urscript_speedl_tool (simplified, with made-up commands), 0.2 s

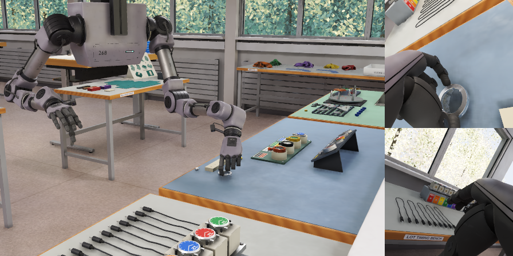R -394 373 1404, 46 78 -42, 33 -59 -74, 96, tips 15 -12 123, 26 105 124, 5 106 125, -16 106 122, -40 102 103. L 126 550 1493, 0 100 0, 19 0 98, 28, tips 15 -16 109, 23 -75 110, 5 -44 65, -12 -42 58, -28 -40 52. Base. Camera 563, 0 24 97, 100 -1 0

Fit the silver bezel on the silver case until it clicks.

right: speedl(in_tool([0.000, 0.000, 0.000, 0.00, 0.00, 0.00]), a=5)
right: rq_move(0)
right: set_thumb([0.000, 0.000, 0.000])
right: set_index([0.000, 0.000, 0.000])
right: set_middle([0.000, 0.000, 0.000])
right: set_ring([0.000, 0.000, 0.000])
right: set_little([0.000, 0.000, 0.000])
left: speedl(in_tool([-0.018, 0.027, -0.093, 0.00, 0.00, -0.09]), a=5)
left: rq_move(220)
left: set_thumb([0.000, 0.000, 0.000])
left: set_index([0.000, 0.000, 0.000])
left: set_middle([0.000, 0.000, 0.000])
left: set_ring([0.000, 0.000, 0.000])
left: set_little([0.000, 0.000, 0.000])
set_base([0.000, 0.000, 0.00])
